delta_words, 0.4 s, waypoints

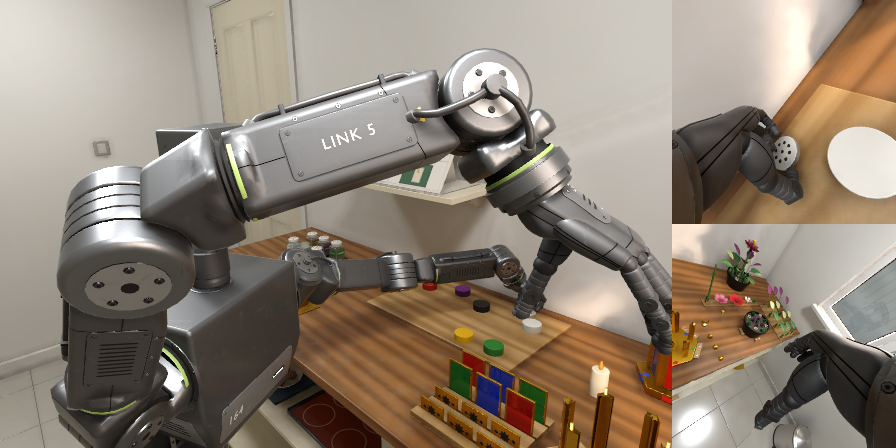R 201 192 330, 0 100 0, 90 0 -44, 81, tips 13 -10 103, 18 89 104, 3 90 105, -11 90 102, -24 88 86. L 508 623 1105, -1 100 0, -92 -1 -39, 31, tips 12 -9 91, 13 -70 92, 5 -37 63, -9 -34 55, -18 -33 50. Base. Camera 1491, -1 29 96, 100 5 0

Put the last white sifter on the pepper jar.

R right 1 away 1 L right 1 down 4 away 1 tipaway 0 close 14t502486499i500501500m500500500r500500500l500500499 B500500500
